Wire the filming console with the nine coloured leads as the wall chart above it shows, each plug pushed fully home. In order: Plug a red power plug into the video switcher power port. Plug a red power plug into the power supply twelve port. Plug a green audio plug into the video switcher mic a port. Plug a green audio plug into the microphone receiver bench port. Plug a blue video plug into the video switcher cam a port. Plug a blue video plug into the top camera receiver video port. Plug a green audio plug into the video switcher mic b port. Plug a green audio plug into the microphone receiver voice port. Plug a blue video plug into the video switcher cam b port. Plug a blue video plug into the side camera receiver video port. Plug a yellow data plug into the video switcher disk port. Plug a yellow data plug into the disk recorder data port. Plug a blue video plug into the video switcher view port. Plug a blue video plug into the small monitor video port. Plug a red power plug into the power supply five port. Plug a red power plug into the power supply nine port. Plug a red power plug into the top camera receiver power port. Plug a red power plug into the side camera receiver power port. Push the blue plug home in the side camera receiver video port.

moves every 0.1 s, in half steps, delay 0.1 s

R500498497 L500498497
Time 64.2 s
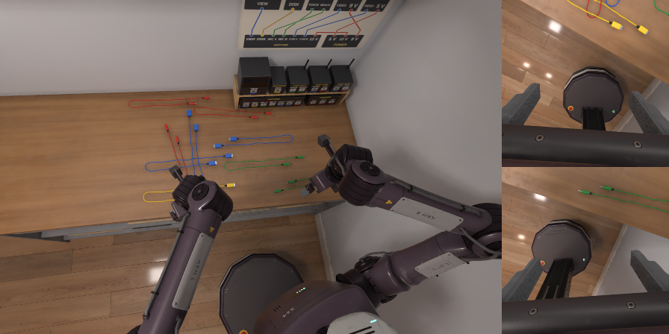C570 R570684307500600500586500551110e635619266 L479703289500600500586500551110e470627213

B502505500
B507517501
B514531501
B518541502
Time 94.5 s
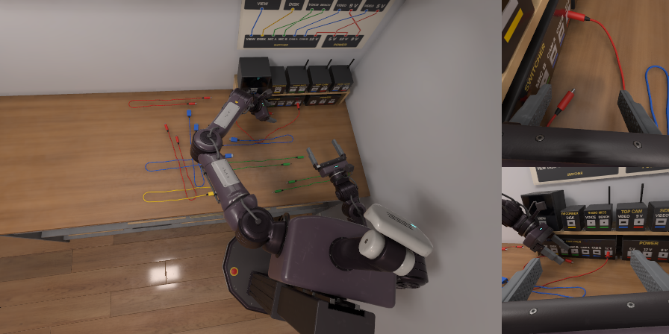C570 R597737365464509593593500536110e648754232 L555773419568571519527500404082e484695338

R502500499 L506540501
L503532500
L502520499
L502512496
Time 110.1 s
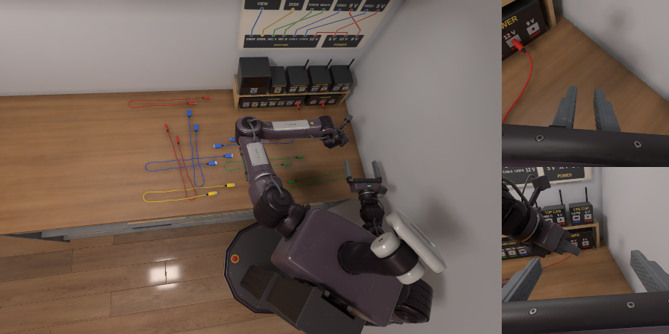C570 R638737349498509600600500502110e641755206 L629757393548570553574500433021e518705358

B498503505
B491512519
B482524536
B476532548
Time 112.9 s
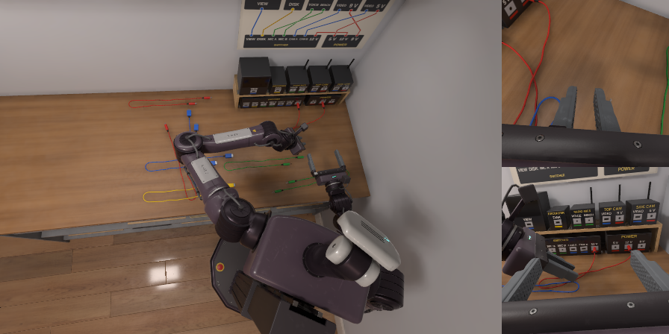C570 R598737356481509598598500520110e626755216 L586761376564571530542500409021e468705339

L512524457500534500500
L511526466500530500500
L510530474499526498500
L510530487500518500500
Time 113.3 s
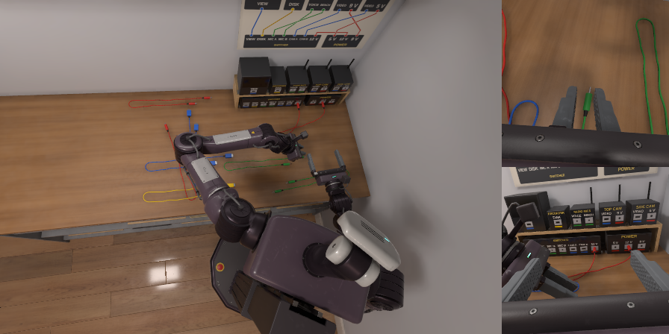C570 R598737356481509598598500519110e626755217 L588768368569571514520500402021e469706339

L509526495500510500500
L506516498
hold
hold
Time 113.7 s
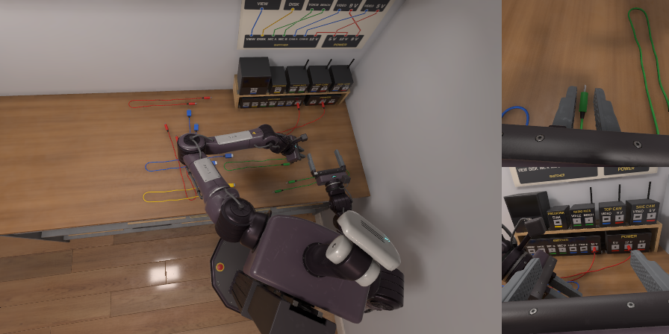C570 R598737356481509598598500519110e626755216 L590772368570571511515500401021e470708340

hold
L500516497501504502500
L500536497501506502500
L502540499500504500500
L502532499
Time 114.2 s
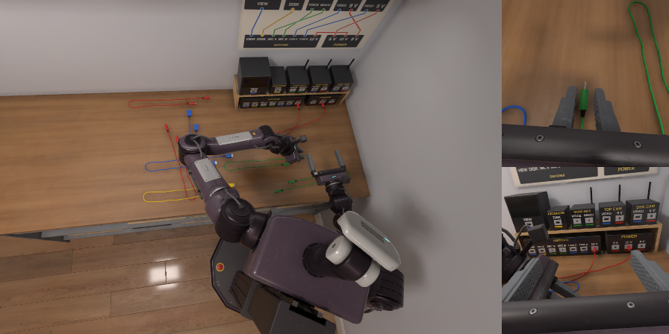C570 R598737356481509598598500519110e626755216 L590777368570571509513500401021e472710340

L500522497
L500512497
L500504497
hold
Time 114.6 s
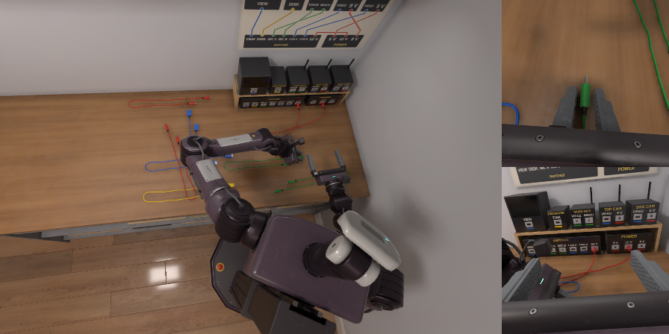C570 R598737356481509598598500519110e626755216 L590781368570571509512500401021e472711339

hold
L500500497500500500479
hold
hold
hold
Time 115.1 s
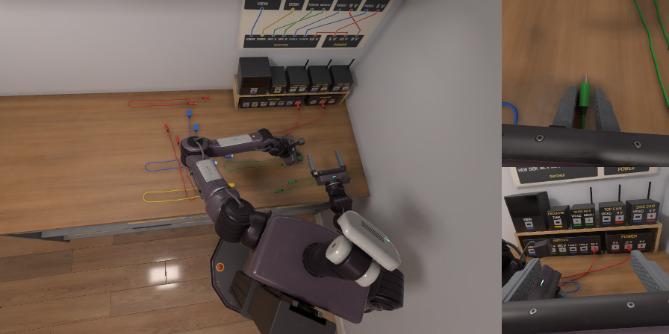C570 R598737356481509598598500519110e626755216 L590782368570571509512500401020e472711339

hold
hold
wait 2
L499482498502496499500
L496468498502492496500
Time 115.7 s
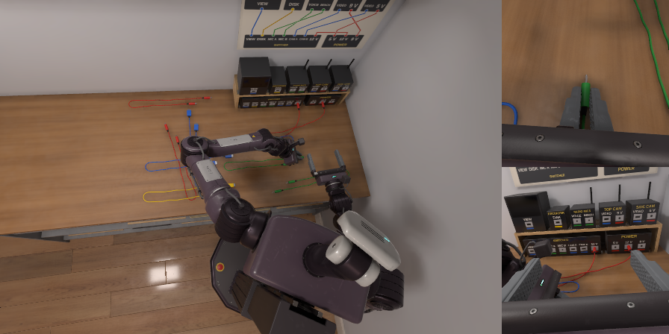C570 R598737356481509598598500519110e626755216 L590781368570571509513500401010e472711339

L497466500502484493500
L498468504503476490500
L496470511503470488500e480498488
L492474516504466486500e479500486
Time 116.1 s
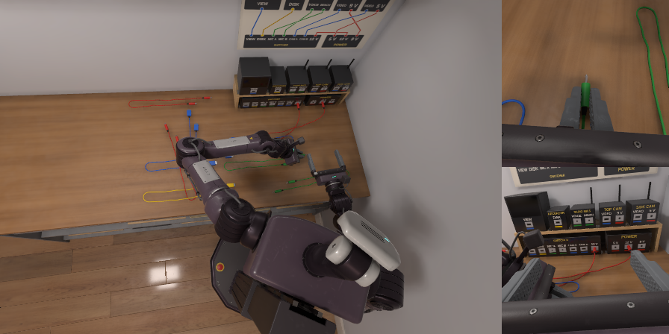C570 R598737356481509598598500520110e626755216 L589774369572566520527500404010e467710336

L488476520506464488500e482502487
L483478521506466488500
L480482523505466491500
L481484525505464493500
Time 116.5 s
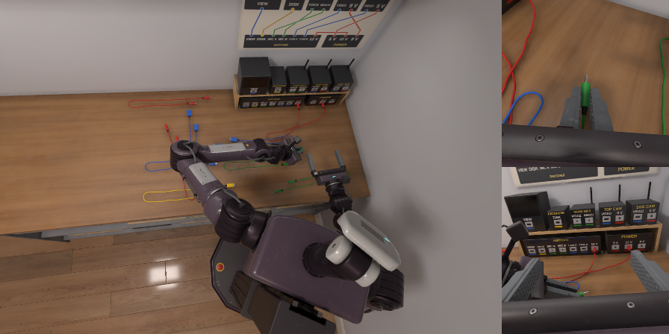C570 R598737356481509598598500520110e626755216 L586769374569559542551500414010e463711333

L480488526505464493500
L479490525505464496500
L476490527503462498500
L476492527502462499500
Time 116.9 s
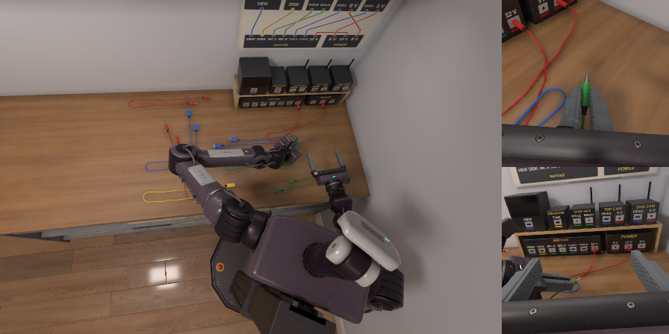C570 R598737356481509598598500519110e626755217 L581767380557555561573500432010e464714332

L474494526500464500500
L474496526498464501500
L475496523497464502500
L475496523495464504500
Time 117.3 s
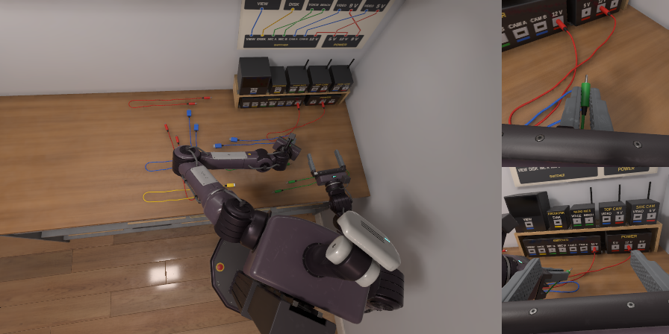C570 R598737356481509598598500519110e626755217 L575766386538556574589500455010e467718333

L475496523492464503500
L475496520490464503500
L474498518490464503500
L474498518488466502500
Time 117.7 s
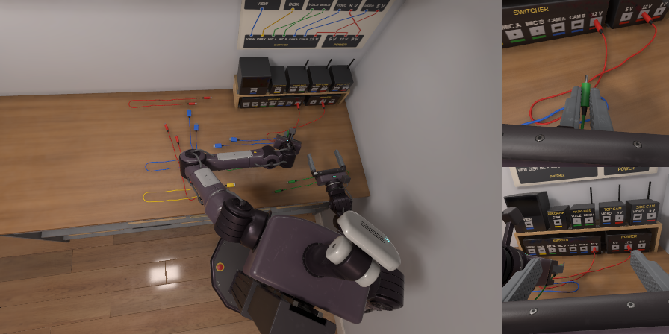C570 R598737356481509598598500519110e626755217 L570765391516561578598500480010e474727330

L475498520488466502500
L473498521487466500500
L463494534490472500500
L449496551493482501500
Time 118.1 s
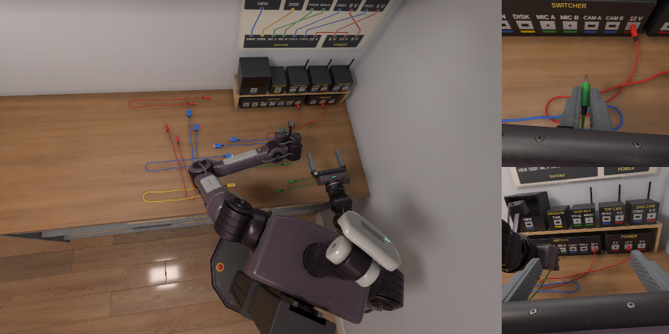C570 R598737356481509598598500519110e626755216 L564765396496569573600499506010e482737325

L441502567496490501500
L440514576
L453530573e489486512
L466542563e491480520
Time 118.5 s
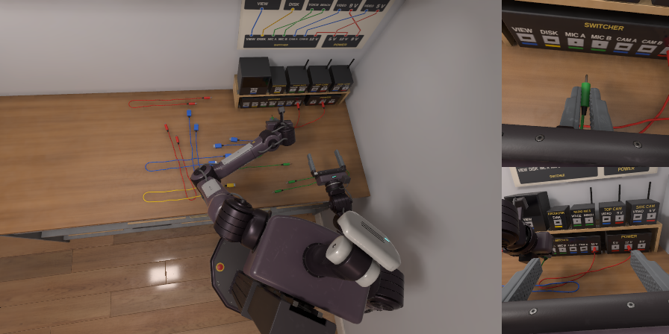C570 R598737356481509598598500520110e626755216 L551768411491571570599500513010e481738324

L477532549
L489518537
L494508525
L498500514
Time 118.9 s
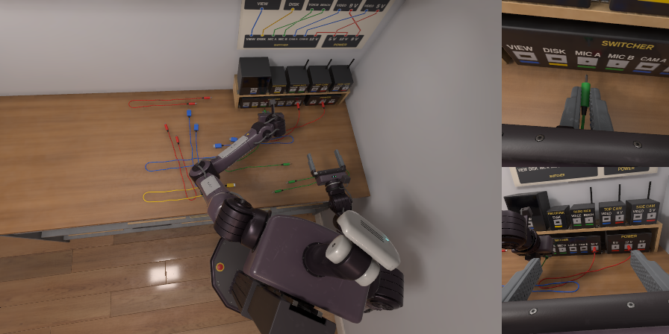C570 R598737356481509598598500519110e626755216 L546775422491571570599500512010e481735327

L501496507
hold
hold
hold
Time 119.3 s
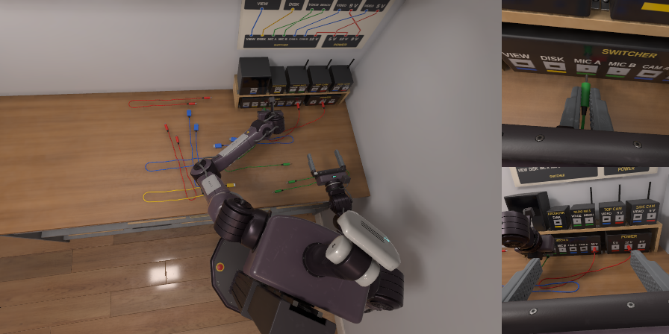C570 R598737356481509598598500519110e626755216 L546775424491571570599500512010e482735327

hold
hold
L499498496
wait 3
L499500506
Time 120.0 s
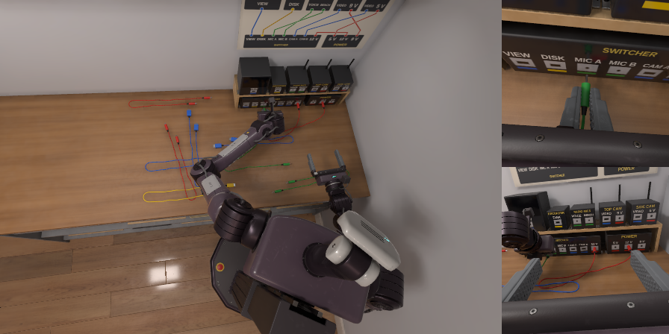C570 R598737356481509598598500519110e626755216 L546775423491571570599500512010e482735327

L500500513
L500500513
L499498511
L497496515
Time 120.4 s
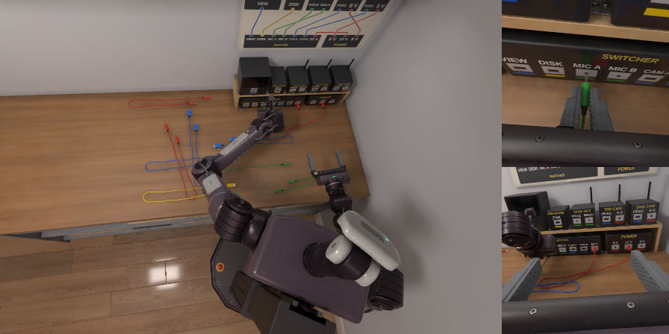C570 R598737356481509598598500519110e626755216 L546775426491571570599500512010e483735328

L497496522
L497498525502500499500
L496500524
L497500522
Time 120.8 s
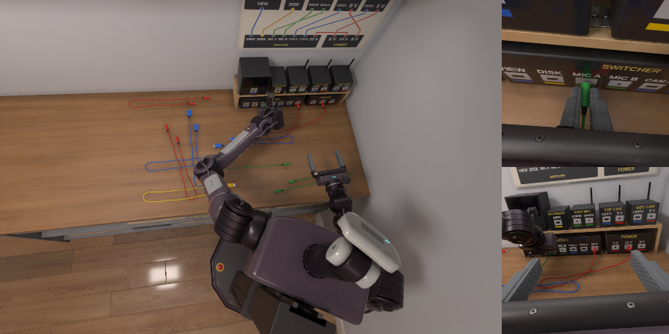C570 R598736356481509598598500519110e626755217 L545775429491571570599500512010e485734329

L497500512
L499498506
L499498498
L500498497
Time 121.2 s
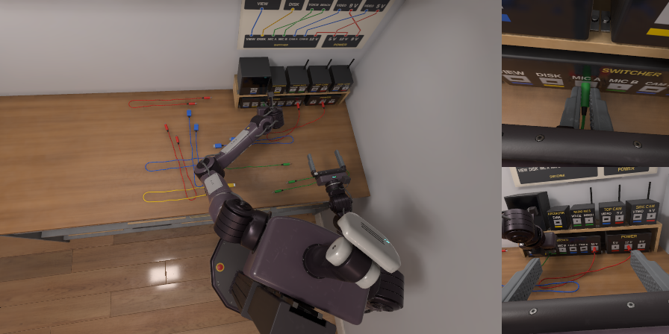C570 R598737357481509598598500519110e626755217 L545775429491571570599500512010e485734329

hold
hold
hold
L499496498500500500510
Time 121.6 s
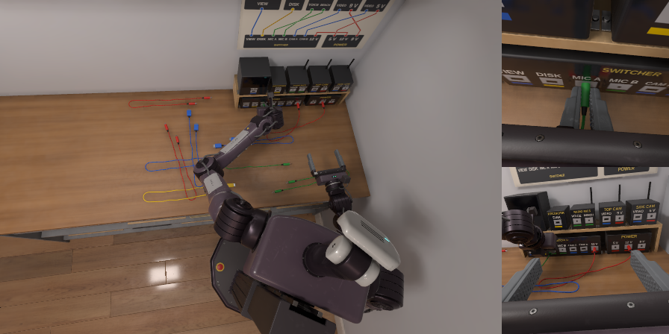C570 R598737356481509598598500519110e626755217 L545775429491571570599500512010e484734329

hold
hold
hold
hold
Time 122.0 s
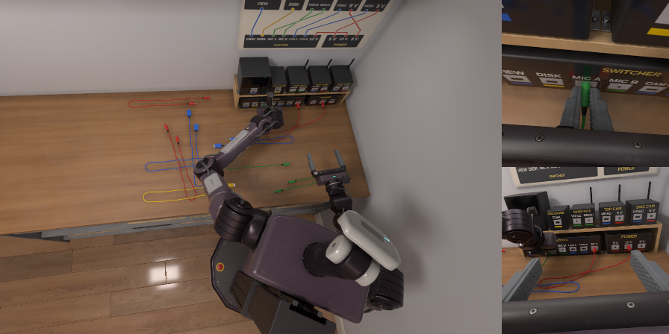C570 R598737356481509598598500519110e626755216 L545775430492571570599500512020e485734329

hold
L502498496
L500488487
L500476474503502500500
L503464462503506500500
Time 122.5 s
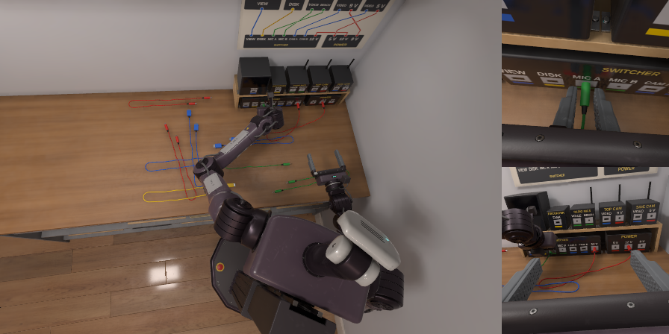C570 R598737356481509598598500519110e626755216 L545773428492571570599500512020e483735328

L507460454500512500500
L513468452498522501500
L517476451500530500500e479510473
L519482449500536500500
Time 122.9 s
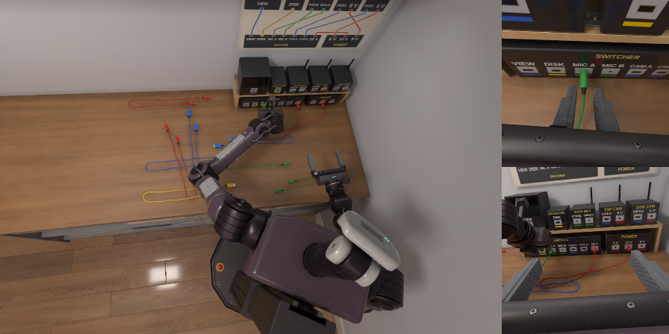C570 R598737356481509598598500520110e626755216 L548766418501570571600500499020e478738322

L519488447501536502500
L519492447501536502500
L520494445500536500500
L520496445498536501500
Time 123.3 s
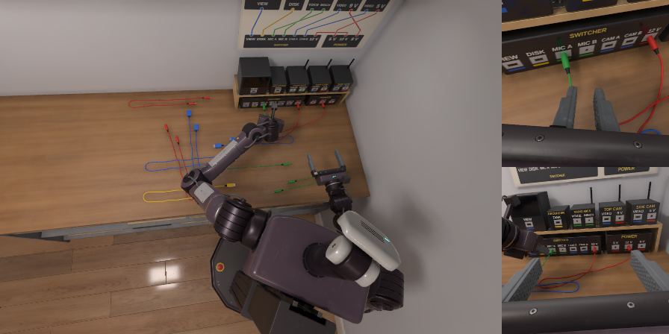C570 R598737356481509598598500520110e626755216 L552764407520570569596500472020e472739316

L522498444498536501500
L522498444500536500500
L522498444500536500500
L519498444500536500500
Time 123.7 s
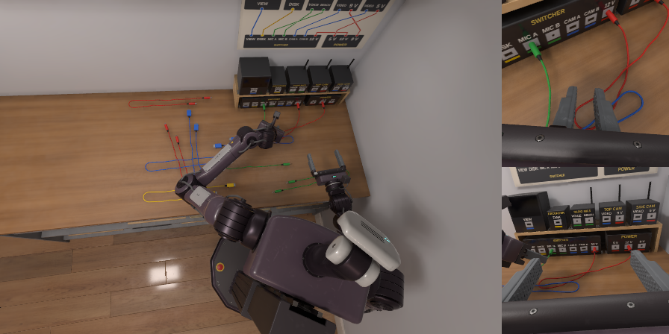C570 R598737356481509598598500520110e626755217 L557764395538570561585501447020e467738312

L521500443500536500500
L521500443500536500500
L519498444498536501500
L521498443498536501500
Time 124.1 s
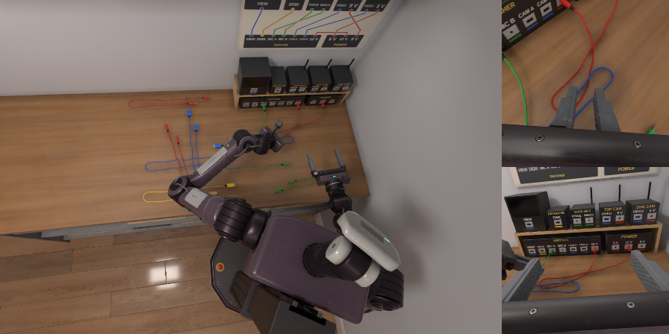C570 R598737356481509598598500520110e626755217 L561764383552570548567501426020e462735310

L520500441500536500500
L520502441499536498500
L520502441499538498500
L519504444500536500500
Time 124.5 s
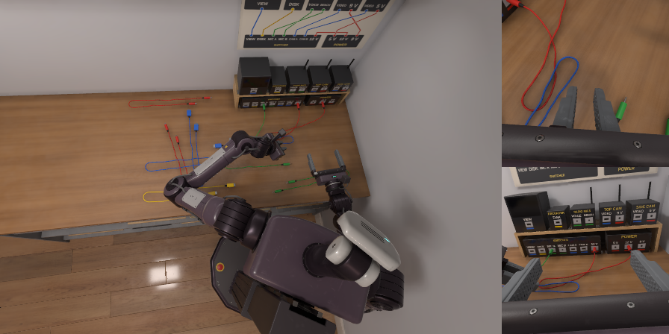C570 R598737356481509598598500519110e626755217 L566764370564570531544500410020e460733309

L520508445501536502500
L520516454500532500500
L517524464498528501500
L515526480500520500500
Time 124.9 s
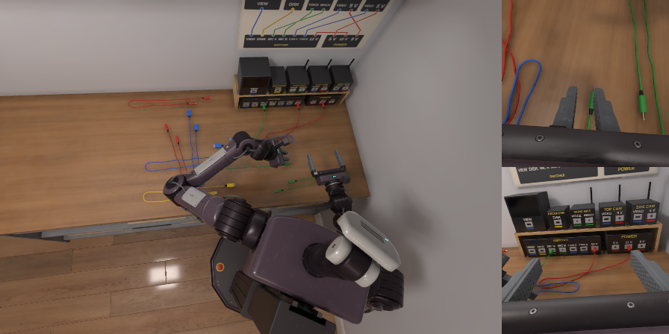C570 R598737356481509598598500519110e626755217 L570767359569571514519501402020e461733311

L511526494500510500500
L506516498500504500500
hold
hold
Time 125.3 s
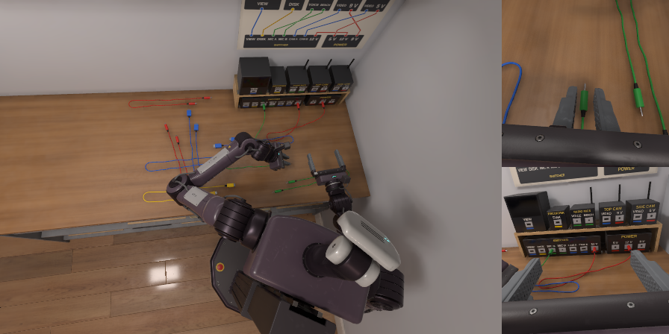C570 R598737356481509598598500519110e626755217 L572772358570571509512501401020e462735311

L502518499
L503536498498500501500
L505538496
L503532498
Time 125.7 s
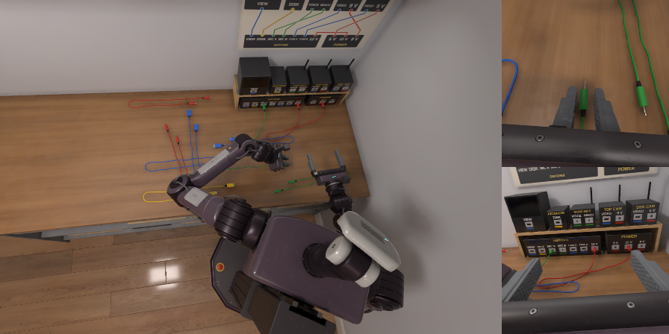C570 R598737356481509598598500519110e626755217 L572777358570571508512500401020e463736310

L502522499
L500514497
hold
hold
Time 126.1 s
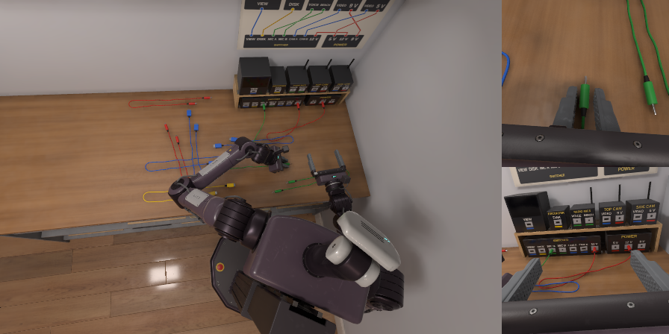C570 R598737356481509598598500519110e626755217 L573782358570571508512500401020e464737309

hold
L499498498500500500480
hold
hold
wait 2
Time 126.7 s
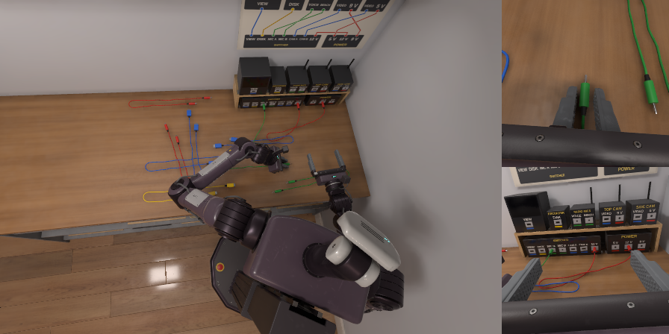C570 R598737356481509598598500519110e626755217 L572782358570571508512500401011e464737309

hold
hold
hold
L500480497502496499500
L500462497502492499500
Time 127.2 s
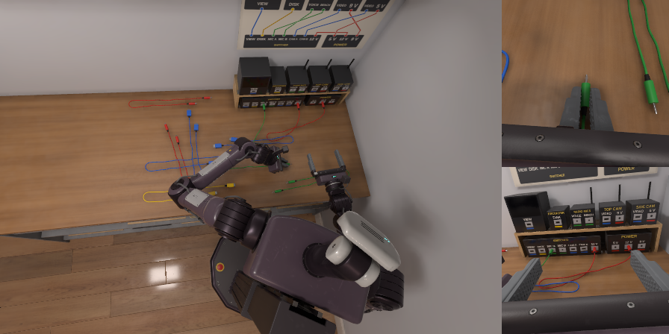C570 R598737356481509598598500519110e626755217 L572780358570571509513500401010e463737309

L501454504500484500500
L503454513500474500500
L507456525500468500500
L512456534500466500500
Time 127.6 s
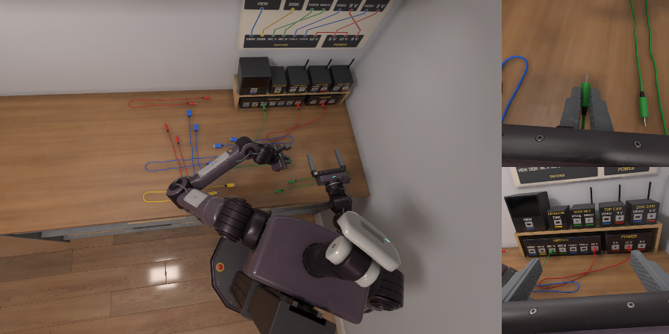C570 R598737356481509598598500519110e626755217 L573770361567571522531500405010e463737309

L515458542500466500500
L516462546500464500500
L515466547500464500500
L515470547501466502500
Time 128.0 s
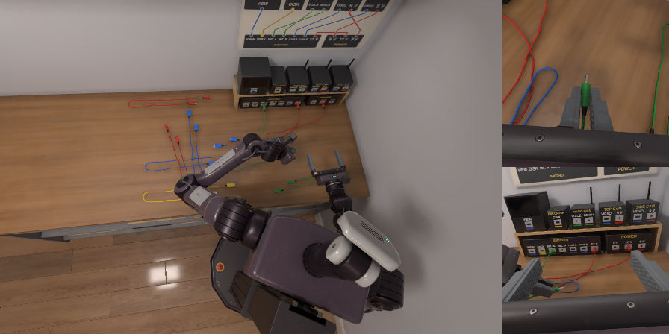C570 R598737356481509598598500519110e626755217 L576762371559571538555500416010e471739314

L515470547501466502500
L516470549502464499500
L515470547502464499500
L515470547500464500500
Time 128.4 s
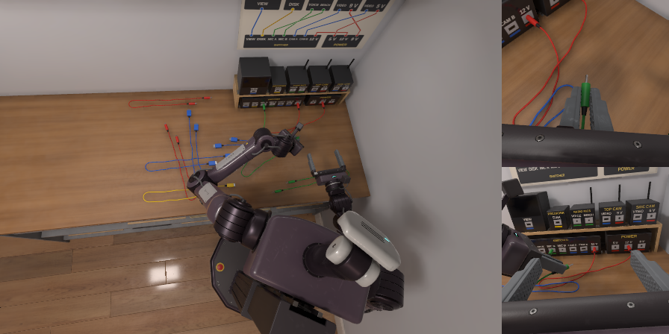C570 R598737356481509598598500519110e626755217 L579756383547570553575500434010e482741320

L515470547500464500500
L513470546500464500500
L513470546500464500500
L513470546501464502500
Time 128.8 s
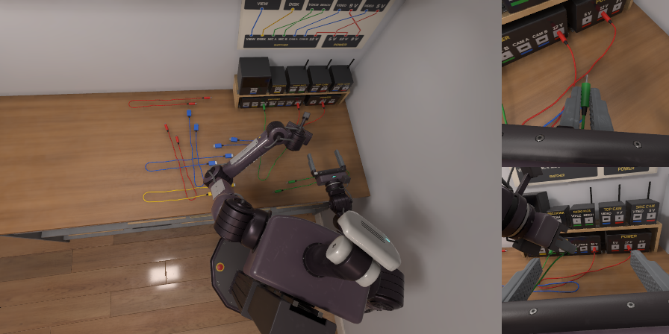C570 R598737356481509598598500519110e626755216 L582750394531571564590499457010e497742325

L512472547501466502500
L510474548500466500500
L509476549502464499500
L509480549502464499500
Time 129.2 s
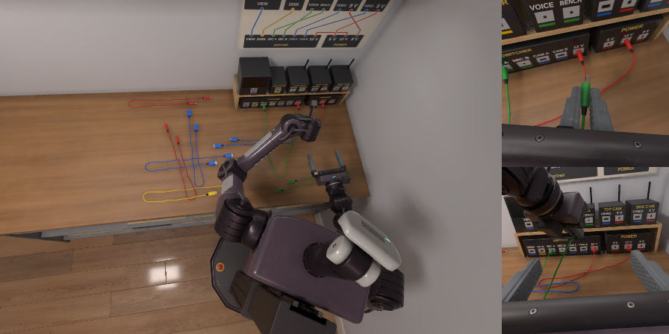C570 R599737356481509598598500519110e626755216 L585745405512571569599500483010e508737331

L507486551502466499500
L507494553500466500500
L505506557500472500500
L505514557502480499500
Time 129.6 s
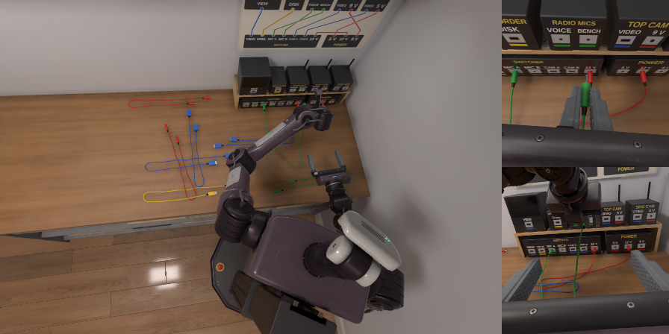C570 R599737356481509598598500519110e626755216 L587744417494571570600500508010e516727339

L498512552502490499500
L496506544
L497502528
L498500517
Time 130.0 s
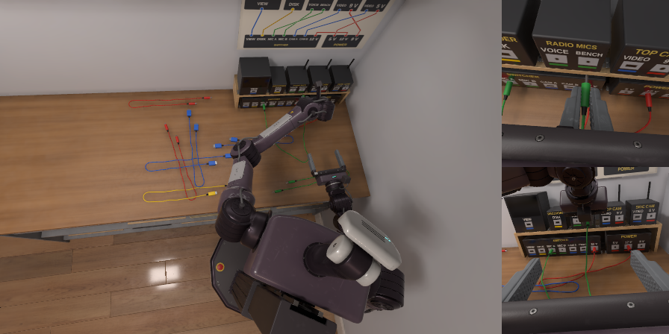C570 R598737356481509598598500519110e626755216 L586746427491571570599500513010e518720343

hold
hold
hold
hold
L498500507
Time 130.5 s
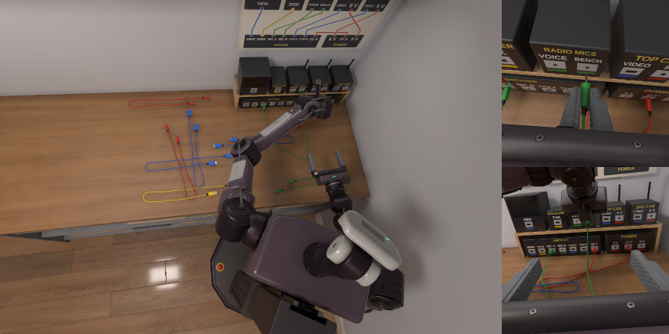C570 R598737356481509598598500519110e626755216 L586746428491571570599500513010e518720343

L497500512
L497500512
L499498511
L497496515
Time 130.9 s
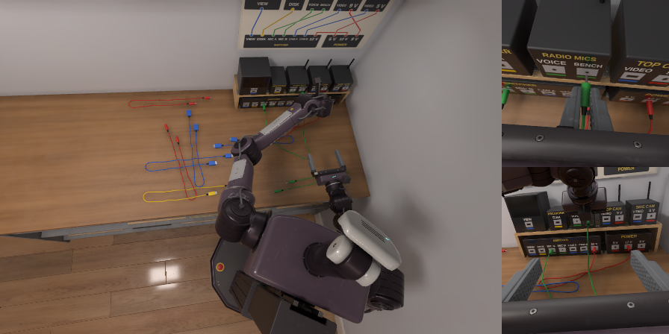C570 R599737356481509598598500519110e626755216 L586747431491571570599500513010e518718344

L496496521
L494498525
L495500522e507478509
L495500522
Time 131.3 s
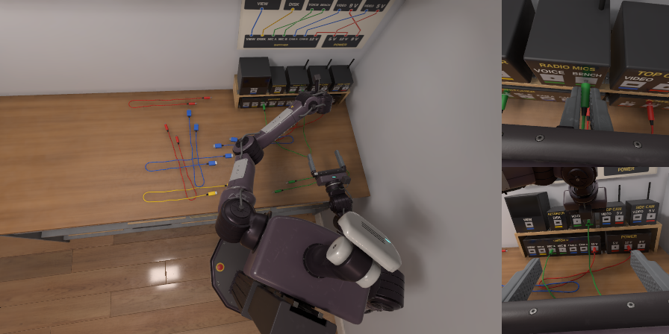C570 R598736356481509598598500519110e626755216 L586746434491572569599500512010e520715345

hold
L498500504
L498498497
hold
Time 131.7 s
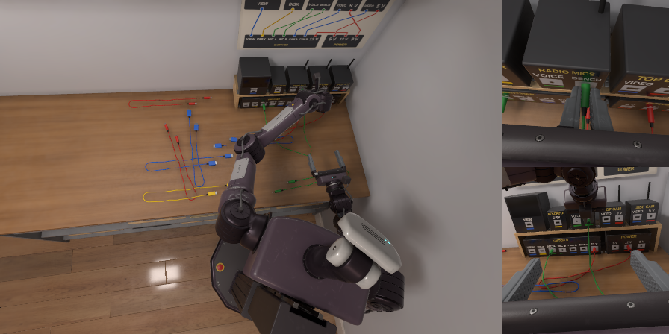C570 R599737356481509598598500519110e626755217 L586746435491571570599500513011e519715346

L498498497
hold
hold
L498498497500498500510
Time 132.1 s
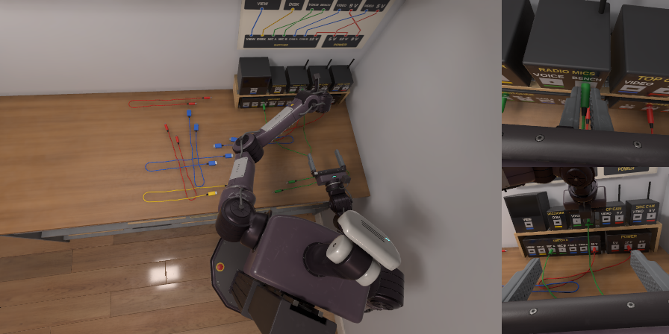C570 R599737356481509598598500519110e626755216 L586746435492571570599500512011e519715346

hold
hold
hold
hold
